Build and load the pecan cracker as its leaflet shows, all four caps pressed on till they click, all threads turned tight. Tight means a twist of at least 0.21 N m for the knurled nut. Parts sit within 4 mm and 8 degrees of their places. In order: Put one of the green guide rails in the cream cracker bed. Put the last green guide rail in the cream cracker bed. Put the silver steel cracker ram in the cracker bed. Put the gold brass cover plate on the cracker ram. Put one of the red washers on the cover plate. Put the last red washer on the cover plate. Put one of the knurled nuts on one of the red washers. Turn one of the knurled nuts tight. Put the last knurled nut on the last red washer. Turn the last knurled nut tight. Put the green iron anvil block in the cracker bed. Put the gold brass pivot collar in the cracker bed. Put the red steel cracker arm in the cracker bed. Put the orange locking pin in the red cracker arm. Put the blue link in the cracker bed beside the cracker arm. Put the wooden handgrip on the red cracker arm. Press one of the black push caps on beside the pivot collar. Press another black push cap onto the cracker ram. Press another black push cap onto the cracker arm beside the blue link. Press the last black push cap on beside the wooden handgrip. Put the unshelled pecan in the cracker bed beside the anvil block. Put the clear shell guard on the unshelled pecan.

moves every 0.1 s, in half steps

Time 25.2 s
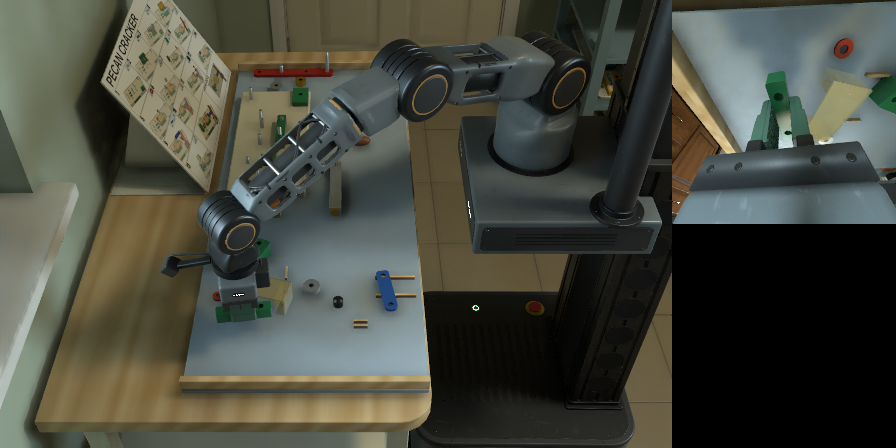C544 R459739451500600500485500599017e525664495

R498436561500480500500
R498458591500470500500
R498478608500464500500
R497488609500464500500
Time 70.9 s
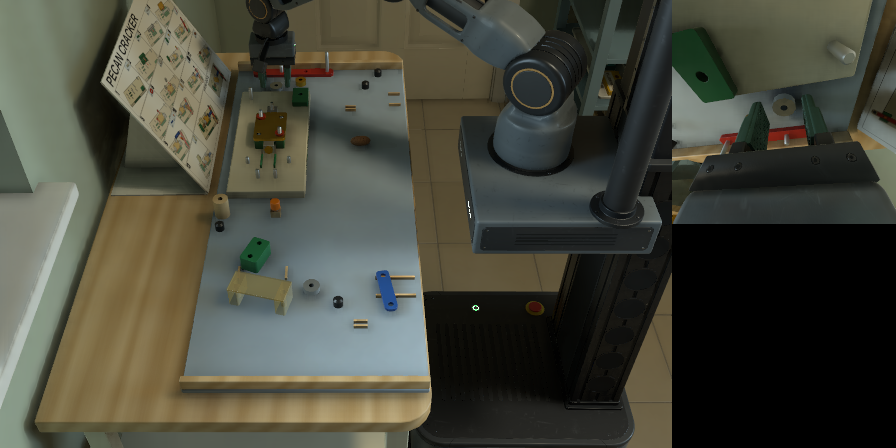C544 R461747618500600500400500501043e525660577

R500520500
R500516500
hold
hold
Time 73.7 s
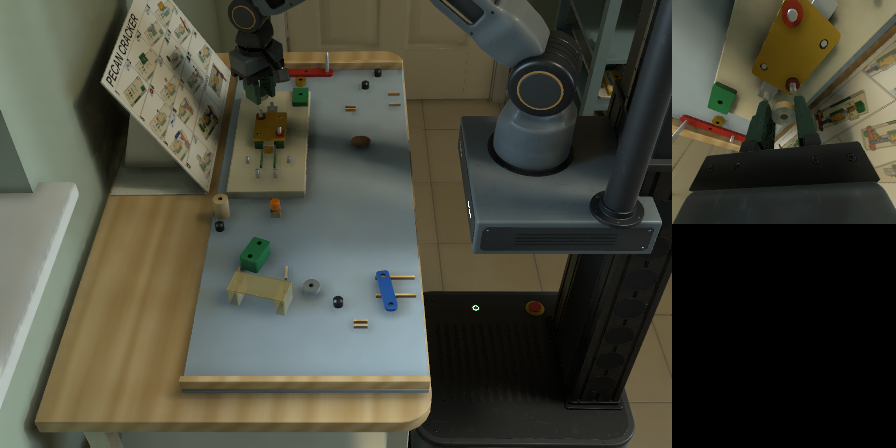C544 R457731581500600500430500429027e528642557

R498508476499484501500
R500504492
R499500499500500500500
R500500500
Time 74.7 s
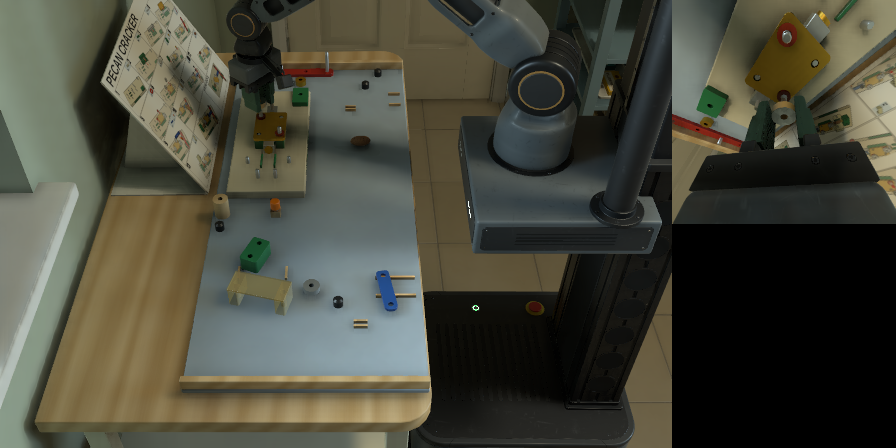C544 R457732578500600500435500424027e527641556

R500508500
R500512500
R500514500
R500514500
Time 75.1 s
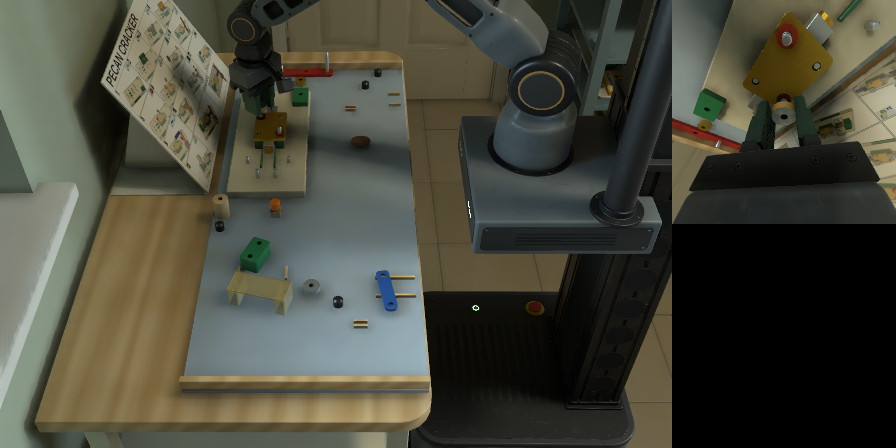C544 R457735578500600500435500424027e526643556

R500512500
R500510500
R500508500
hold
R500504500
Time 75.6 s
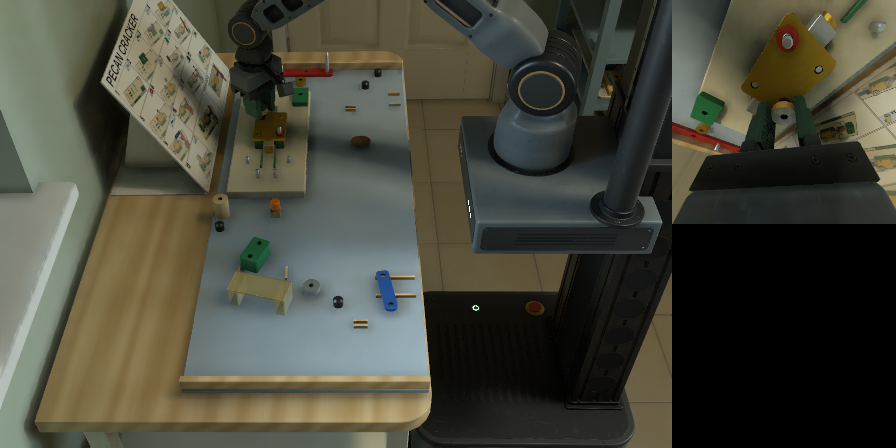C544 R457737578500600500435500424027e526643556

hold
hold
R500504500500544500500
R500504500500588500500
R500504500500608500500
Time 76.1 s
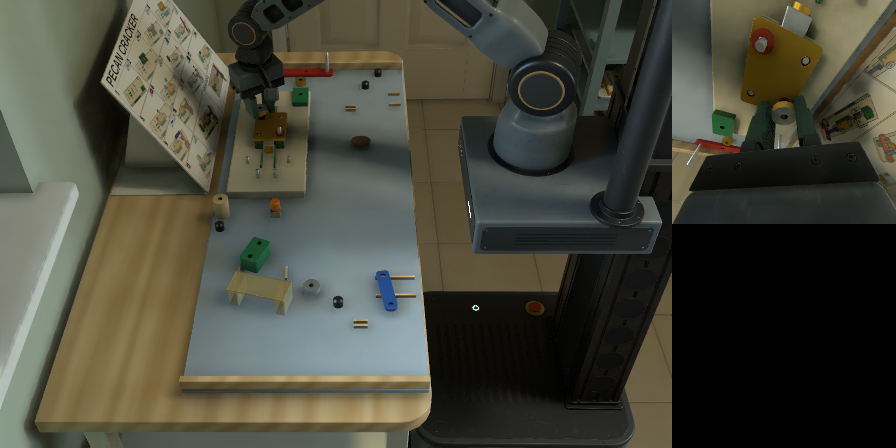C544 R457737578500600500411500455027e526643556

R500504500500612500500
R500504500500612500500
R500504500500612500500
R500504500500612500500
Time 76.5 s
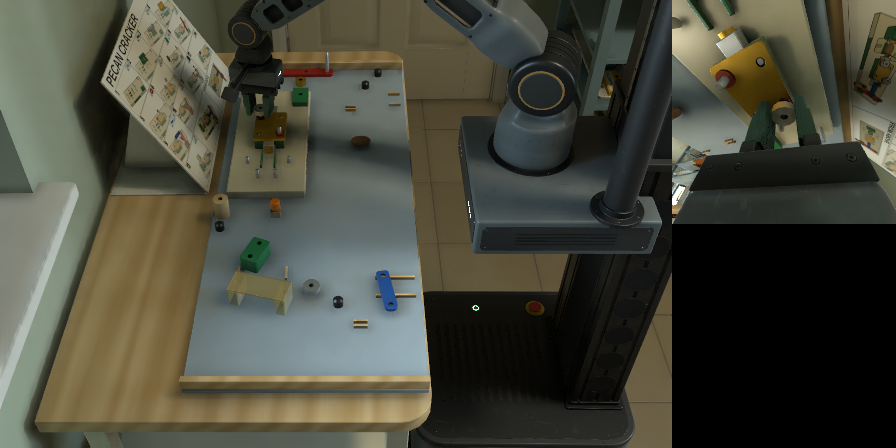C544 R457737578500600500406500534027e526643556

R500504500500610500500
R500504500500612500500
R500504500500612500500
R500504500500612500500
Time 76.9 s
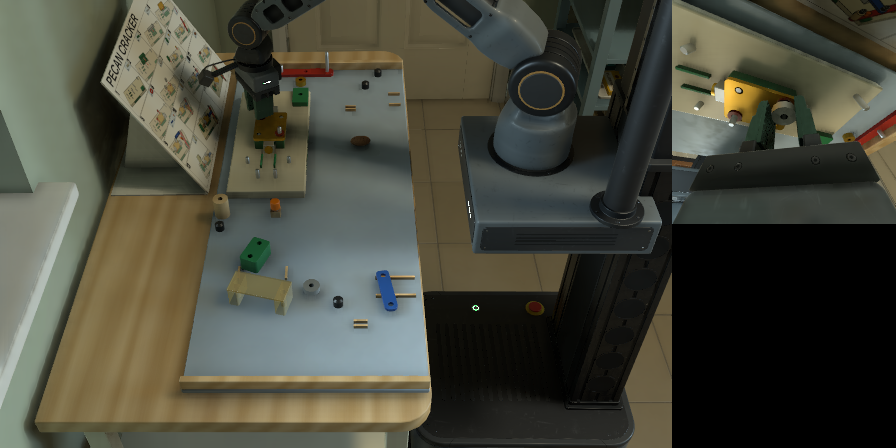C544 R457737578500600500458500591027e526643556

R501504499500610500500
R501504499500610500500
R501504499499612499500
R501504499499612499500
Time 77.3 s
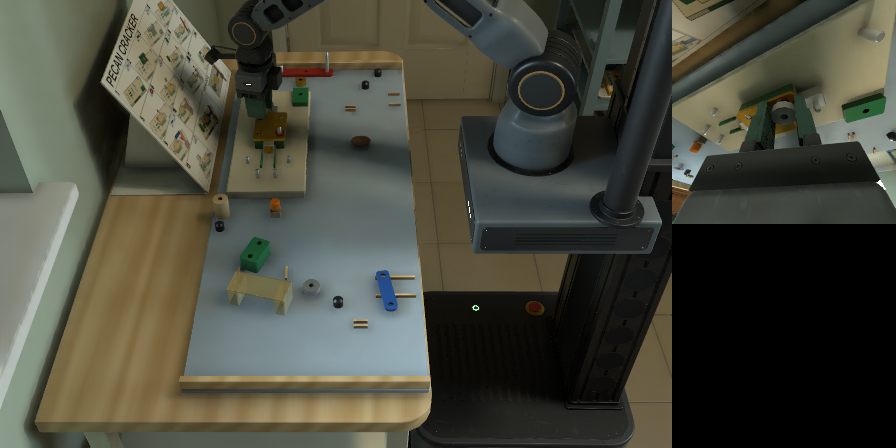C544 R457737578500600500536500593027e526643556

R501502499499612499500
R501502499500612500500
R501502499500612500500
R501502499499610499500
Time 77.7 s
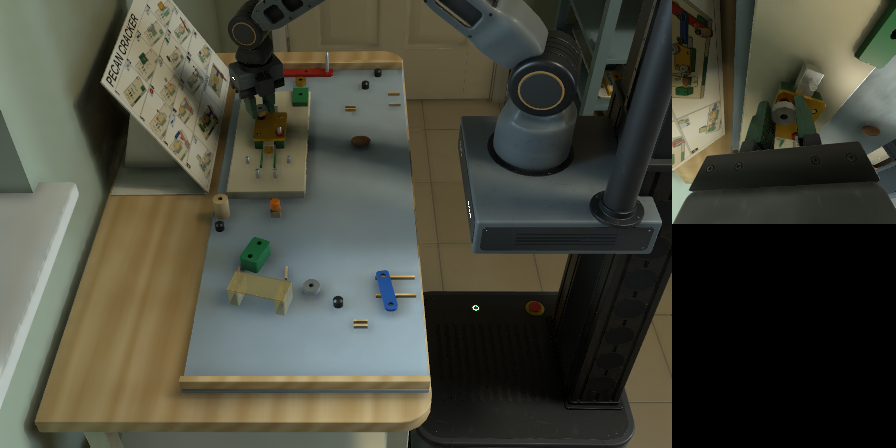C544 R457737578499600500592500539027e526643556

R501502499499610499500
R501502499500610500500
R501502499500610500500
R501502499499610499500
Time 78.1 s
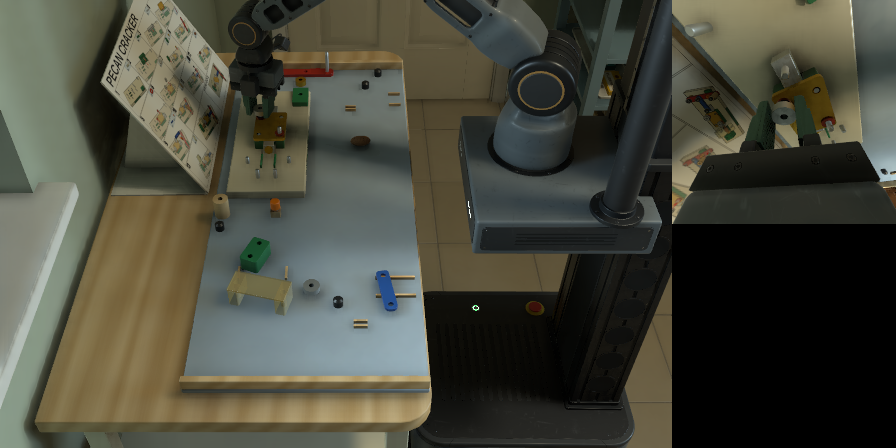C544 R457737578499600500592501461027e526643556

R501502499499610499500
R501502499499610499500
R501502499500610500500
R500502500500610500500
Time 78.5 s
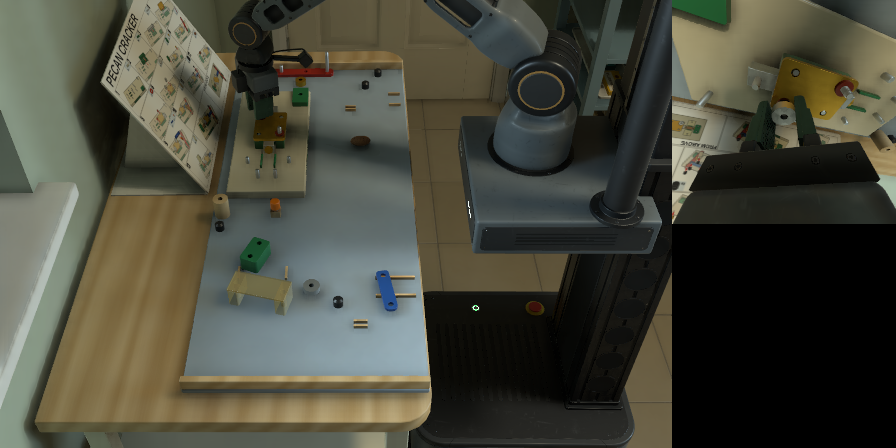C544 R457737578499600500537500407027e526643556

R500502500499602499500
R500502500499566499500
hold
R500502500500504500500
